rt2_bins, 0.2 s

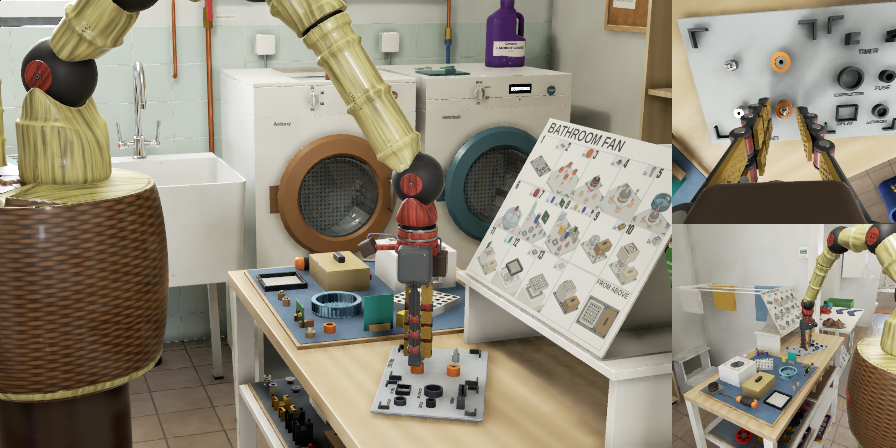R 373 -558 47, 0 -1 -100, -77 -64 0, 30. Base. Camera -640 -1631 616, 60 76 -24, 78 -62 0

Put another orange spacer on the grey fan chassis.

0 119 146 139 128 128 128 196 128 128 128
